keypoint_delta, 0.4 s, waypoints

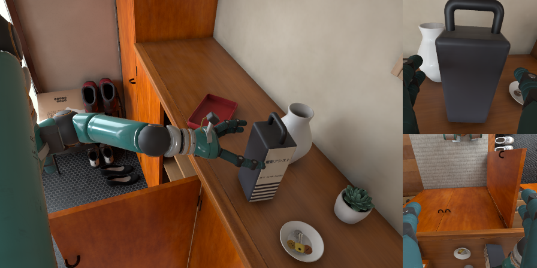R -178 364 227, 0 100 0, -39 0 92, 126, tips 0 -75 146, 12 74 147, -12 74 147. L 170 495 517, 96 17 22, 22 -1 -97, 120, tips 0 69 147, 12 -69 148, -12 -69 148. Camera 1601, 7 67 74, 99 -11 0

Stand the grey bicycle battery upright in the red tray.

R500500500 L543504510500501504501502496t500502498i500498499m500498499
